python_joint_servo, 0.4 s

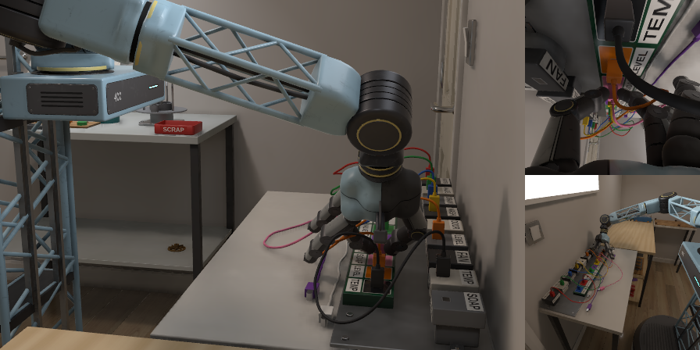R joints 74 85 71 89 132 -65 1, 676 -250 53, 3 57 -82, -100 3 -1, 10, tips 0 -17 174, 30 106 170, 0 17 177, -30 107 171. Torso joints 598. Base. Camera 673 -1274 394, -17 96 -22, 98 18 0
arm.servo_j([1.297, 1.491, 1.242, 1.561, 2.310, -1.143, 0.018])
arm.gripper.move(0.010)
arm.move_thumb(0.000, -0.017, 0.174)
arm.move_index(0.030, 0.106, 0.170)
arm.move_middle(0.000, 0.017, 0.177)
arm.move_ring(-0.030, 0.107, 0.171)
torso.move(0.598)
base.move(0.000, 0.000, 0.000)

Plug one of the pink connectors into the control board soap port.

arm.servo_j([1.289, 1.507, 1.227, 1.556, 2.297, -1.129, 0.017])
arm.gripper.move(0.000)
arm.move_thumb(0.000, 0.012, 0.159)
arm.move_index(0.030, 0.097, 0.175)
arm.move_middle(0.000, -0.029, 0.149)
arm.move_ring(-0.030, 0.109, 0.170)
torso.move(0.597)
